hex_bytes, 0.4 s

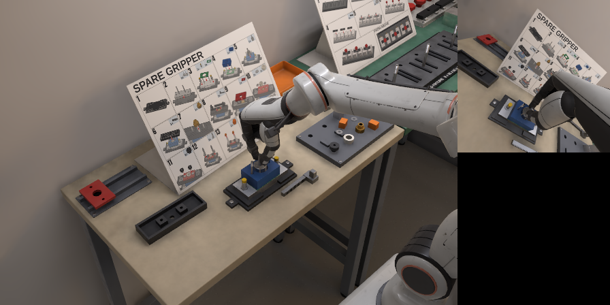R 44 842 920, -1 100 2, -67 -2 75, 0, tips 22 54 176, 23 80 178, 9 64 89, -14 61 80, -31 59 72. Base. Camera 942, -3 67 74, 100 4 0

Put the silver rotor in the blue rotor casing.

7FB7F4866800800800FFF800800800800800800800800800800800800800800800800800800
